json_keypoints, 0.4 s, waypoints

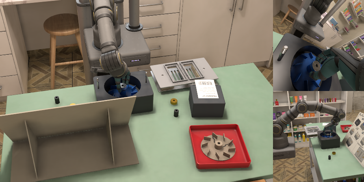R 471 -2 865, 0 0 -100, -83 57 0, 39, tips 12 13 104, 20 65 106, 5 65 106. Base. Camera 1562 -182 1748, -75 16 -64, 21 98 0
{"arm": {"points": [471.7, -2.8, 985.0, 495.9, -19.2, 864.9, 447.0, 14.3, 865.2], "thumb": [12.5, 13.4, 104.4], "index": [19.6, 65.4, 105.6], "middle": [5.3, 65.2, 105.7]}, "base": [0.0, 0.0, 0.000]}

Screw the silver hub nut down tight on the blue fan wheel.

{"arm": {"points": [471.1, -2.6, 984.3, 484.0, -12.2, 864.2, 457.6, 7.4, 864.3], "thumb": [12.5, 22.2, 104.5], "index": [19.6, 57.1, 105.6], "middle": [5.2, 57.1, 105.7]}, "base": [0.5, -0.2, 0.000]}
